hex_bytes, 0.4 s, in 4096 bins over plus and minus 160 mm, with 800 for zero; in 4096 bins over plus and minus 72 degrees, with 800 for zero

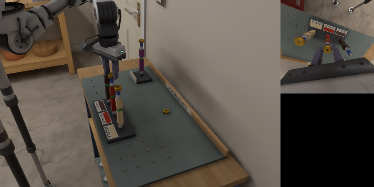R -106 456 757, 0 100 0, -78 0 62, 32. Base. Camera 685, 0 58 81, 100 0 0

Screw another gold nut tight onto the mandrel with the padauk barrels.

8048087F57FF7F42A6B58800800800
